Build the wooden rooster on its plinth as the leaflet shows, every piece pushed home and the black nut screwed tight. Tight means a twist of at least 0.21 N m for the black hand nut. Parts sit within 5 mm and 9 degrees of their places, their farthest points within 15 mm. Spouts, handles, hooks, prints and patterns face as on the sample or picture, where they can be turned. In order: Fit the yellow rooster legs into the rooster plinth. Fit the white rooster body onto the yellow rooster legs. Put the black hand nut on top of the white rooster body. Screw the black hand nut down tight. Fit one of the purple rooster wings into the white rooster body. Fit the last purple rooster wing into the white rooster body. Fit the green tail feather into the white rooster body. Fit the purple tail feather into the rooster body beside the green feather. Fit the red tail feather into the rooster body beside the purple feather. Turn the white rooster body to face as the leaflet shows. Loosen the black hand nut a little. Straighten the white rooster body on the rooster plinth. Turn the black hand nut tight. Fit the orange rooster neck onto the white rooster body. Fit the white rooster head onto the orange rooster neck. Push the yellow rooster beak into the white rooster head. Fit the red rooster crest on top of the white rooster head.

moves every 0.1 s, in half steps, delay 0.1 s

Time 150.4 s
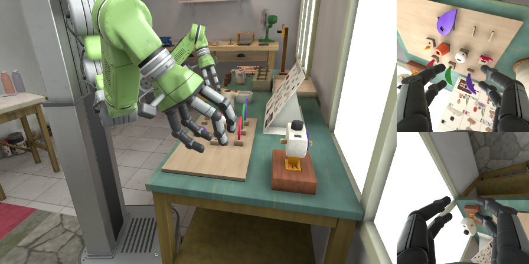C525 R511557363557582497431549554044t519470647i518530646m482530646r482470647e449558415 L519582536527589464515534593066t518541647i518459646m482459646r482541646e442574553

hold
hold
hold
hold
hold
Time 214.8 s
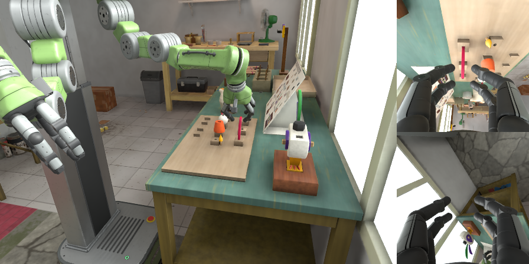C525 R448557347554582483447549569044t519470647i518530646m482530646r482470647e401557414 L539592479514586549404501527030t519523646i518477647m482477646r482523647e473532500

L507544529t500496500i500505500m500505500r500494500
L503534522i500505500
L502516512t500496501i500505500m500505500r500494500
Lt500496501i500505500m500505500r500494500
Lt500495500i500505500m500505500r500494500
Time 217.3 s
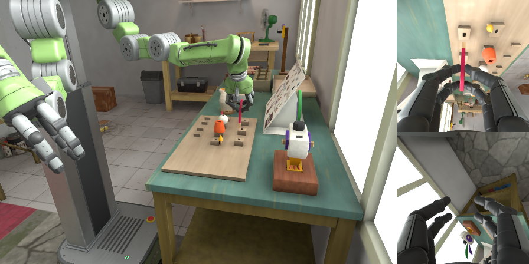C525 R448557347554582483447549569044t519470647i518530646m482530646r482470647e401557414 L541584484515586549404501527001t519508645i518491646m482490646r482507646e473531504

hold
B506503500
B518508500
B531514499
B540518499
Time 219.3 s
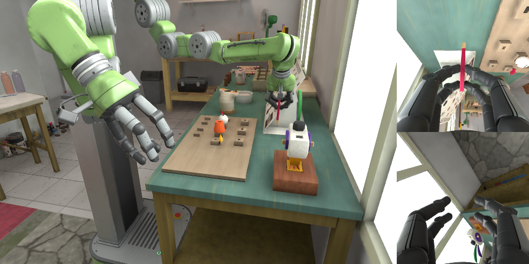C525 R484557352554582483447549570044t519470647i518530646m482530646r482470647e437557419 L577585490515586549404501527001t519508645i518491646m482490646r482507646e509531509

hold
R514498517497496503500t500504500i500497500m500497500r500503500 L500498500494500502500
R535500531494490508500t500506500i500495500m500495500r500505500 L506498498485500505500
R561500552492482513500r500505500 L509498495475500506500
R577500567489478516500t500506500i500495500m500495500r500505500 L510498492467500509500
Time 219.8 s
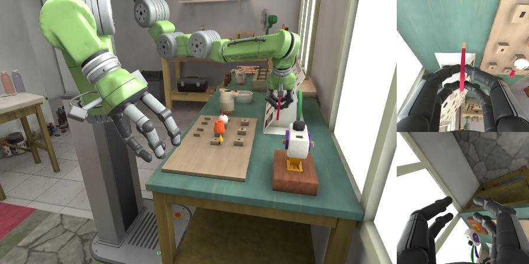C525 R488558356552584483443549566037t519474647i518527646m482527646r482473647e439557421 L578584488513589543404501527001t519508645i518491646m482490646r482507646e509531510

R586500575487476519500t500506500i500495500m500495500r500505500 L511496490463500510500
R588500576487474519500t500506500i500495500m500495500r500505500 L513496489461500511500
R588500574485472520500t500506500i500495500m500495500r500505500 L511498488461500511500
R588502574485472520500t500506500i500495500m500495500r500505500 L510498486461500511500
R588502576487474519500t500506500i500495500m500495500r500505500 L513496487461498511500
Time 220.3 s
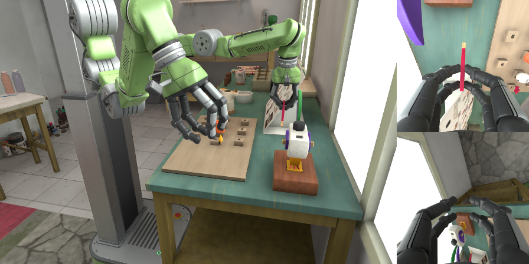C525 R511559375540590483422544544021t519483647i518520646m482520646r482480647e450556428 L581585484504599512404501527001t519508645i518491646m482490646r482507646e513530517

R589502578487474519500t500506500i500495500m500495500r500505500 L513498489461498511500
R591500578487474519500t500506500i500495500m500495500r500505500 L511500490461500511500
R588500576487474519500t500506500i500495500m500495500r500505500 L511500488461500511500
R588500576487474517500t500506500i500495500m500495500r500505500 L511498488463500510500t500469479m500545463
R588502576487474517500i500495500m500495500r500505500 L509500489465500509500
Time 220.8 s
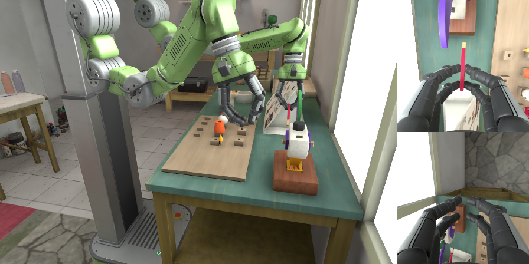C525 R534560394528594480407531519005t519492647i518513647m482513647r482487647e465552436 L584584479495597478403500526001t519508645i518491646m482490646r482507646e517531525

R588502574485474520500i500495500m500495500r500506500 L509500489467500509500
R586502575487474519500i500495500m500495500r500506500 L508500487469500508500
R583504572487474517500i500495500m500495500r500506500e544486517 L505502484471500507500e518510515
R582506570489474516500t500504498i500495498m500496498r500505498e532486521 L502504480473500507500e516512511
R578508565489476516500t500516492i500479489m500480490r500520489e534482520 L499506477478500505500e514508504
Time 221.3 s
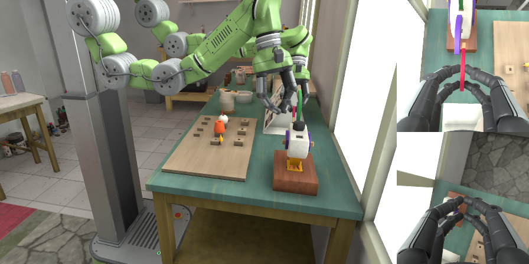C525 R557561413517595474401516494000t519494647i518508647m482507647r482494647e483546444 L586585474487587453403500526001t519508646i518491646m482490646r482507646e521532530

R577510561489478516500t500510495i500488494m500488494r500512494 L496508476485500505500
R572522552489480516500t500504498i500495498m500496498r500504498 L494506483
R563532538489482512500t500503498i500496498r500503498
R539542517494488506500t500503498m500497498
R516540497t500503498
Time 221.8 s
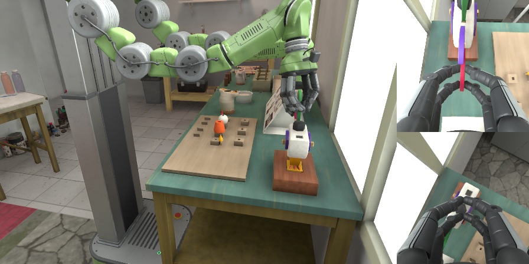C525 R576567426508594467403499475000t519495647i518508647m482507646r482494646e498538453 L587586470485582445403500526001t519508646i518491646m482490646r482507646e523533531

R499526490
R496510493
Ri500496498
hold
Rt500503498 L498500501
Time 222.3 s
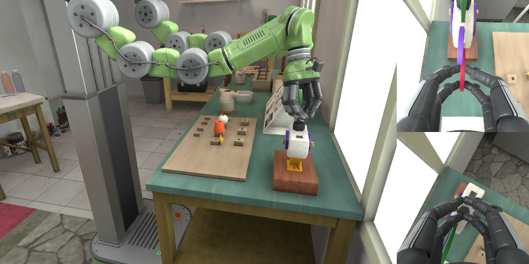C525 R577572425509594467403500474000t519495646i518508646m482507646r482494646e499540453 L586586470485582445403500526001t519508646i518491646m482490646r482507646e523533531

R496504499 L501502491499502498500
R494510500 L501504483
R495514497 L498504482501502497500
R496516499 L496506482
R496514499t500502499m500497499r500503499 L495504485
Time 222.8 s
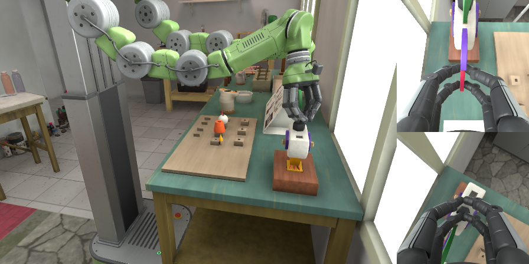C525 R577574425509594467403500474000t519495646i518508646m482507646r482495646e498541453 L587588467485582445404501527001t519508646i518491646m482490646r482507646e524532529

R496516501 L494506487
Ri500497499
hold
Rr500502499 L495502491
R496516499
Rm500498499
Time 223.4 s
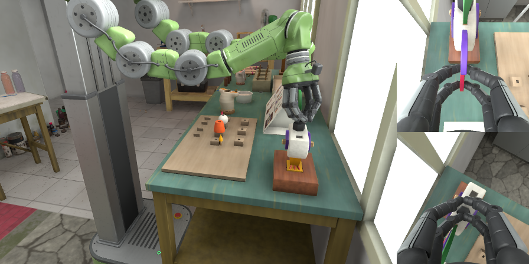C525 R577574425509594467403500474000t519495646i518508646m482507645r482495645e498541453 L587588466485583445404501527001t518508645i518491646m482490646r482507646e524532528

L496502493499498498500
L494500496499498496500
R496516499m500498500 L495498497501498496500
L495498497501496496500
L495500497501496496500
L496502493499496496500
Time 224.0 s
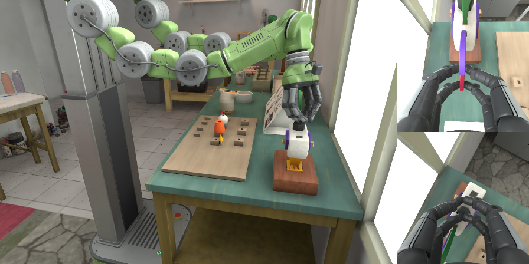C525 R577574425509594467403501474000t519495646i518508646m482507644r482495644e498541453 L586588466488583445404504526001t518508646i518491646m482490646r482507646e522535528

Rr500502500 L496504487
L494508481
Rr500501500
hold
hold
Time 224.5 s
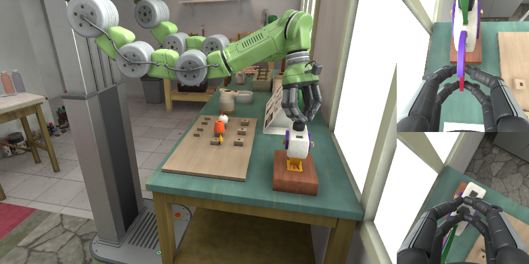C525 R577574425509594467403500474000t519495646i518508646m482507644r482495645e498541453 L586589465491583444403506525001t518508645i518491646m482490646r482507646e520536528

L493504485502498499500
Rt500503499m500499500 L492504482503496497500
L490506476504496494500
L487508473
L489510472501496497500
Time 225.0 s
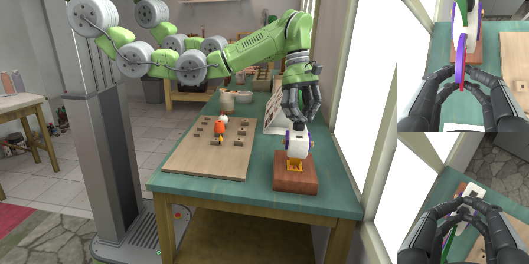C525 R577574425509594467403500474000t519495646i518508646m482507644r482494644e498541453 L585589463493584446403507523001t518508645i518491646m482490646r482507646e519538528

L492512475
L493512479
Lt500470480i500545465m500546462
L493508485503500501500t500469478m500545464r500455462
hold
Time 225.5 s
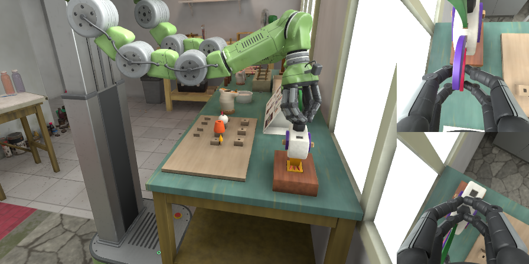C525 R576574425509594467403500474000t519495646i518508646m482507644r482495644e498541453 L585590461495584445403508522001t518508645i518491646m482490646r482507646e518539527

Rm500499500
hold
R497514499 L494508487t500476486i500537476m500537476r500463475
R497510497r500500501 L494504494t500491496i500514494m500514494r500486493
R496504495m500499500 L496500501500500500500t500501500i500500501m500500501r500500501
L496498501t500501500i500499500m500499500r500501500
Lt500501500i500499500m500499500r500501500
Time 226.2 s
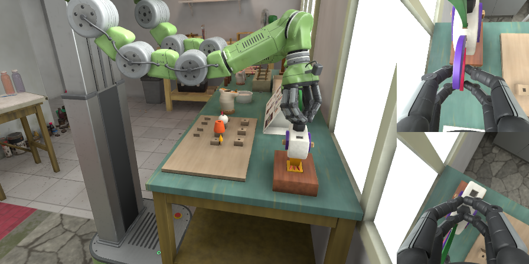C525 R577574425509594467403500474000t519495646i518508646m482508644r482495645e498541453 L585590461494583445403508523004t518510645i518489647m482488647r482509647e518539527

Rm500499500 Lt500502499i500499499m500499499r500501499
R495500497r500500499 Lt500506500i500495499m500496499r500507499
R494484500r500500499 Lt500509500i500493499m500493499r500511499
R493464504r500501500 Lt500507501i500493500r500509500
R492440515499502498500 Lt500503501i500496501m500497500
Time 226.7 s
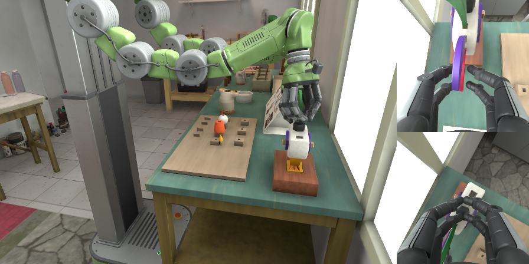C525 R576572424509594467403500474000t519495646i518508646m482508645r482494644e498541452 L585590461494584446403508523017t518517645i518483646m482483646r482516646e517539527

R492432521502504499500m500498500 L497496505t500501501
R494446519506516498500 L500484513
R495466510510526497500t500502499 L503468522
R494484502511534496500t500497499i500502499m500503500r500497500 L506448530
R497494497513536496500t500487500i500511500m500512501r500488501 L507434535t500504500i500497500m500496500r500503500
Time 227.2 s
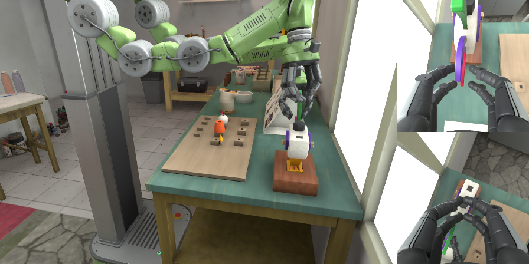C525 R575560428507595470401503487000t519495646i518508646m482508645r482494645e500531453 L585585464494584446403508522022t518519646i518481647m482481646r482519646e517538528

R497498497513538496500t500481500i500517500m500517501r500482501 L507418535502498499500t500509500i500491500m500491500r500509500
R497498497513538494500t500484501i500515501r500484501 L504410539503496497500
R497496497513538494500i500509501 L502418558507494496500i500494500
R496496499513536496500t500498500m500503500r500496500 L502436582508492493500
R496496499511536496500i500501500r500499500 L503456598510490492500
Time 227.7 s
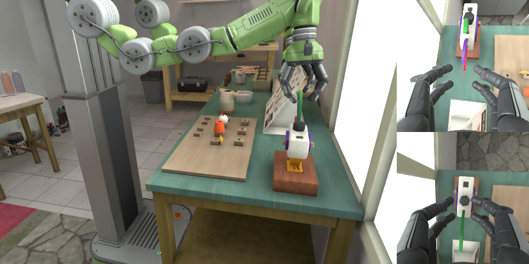C525 R575560427502598480403507522032t519476646i518524647m482524646r482476646e501524450 L588565476499586448402510519039t518528646i518472647m482473646r482528646e517530533

R496498499512538498500r500501500 L501470605510488492500e484508541
R497498497512538498500t500501500i500499500m500499500 L500480609510488492500
R497496497512538498500 L501486611512488492500
R497498497512538498500r500501500 L500490609512488492500
R496498495512538498500m500499500 L498494610511488490500
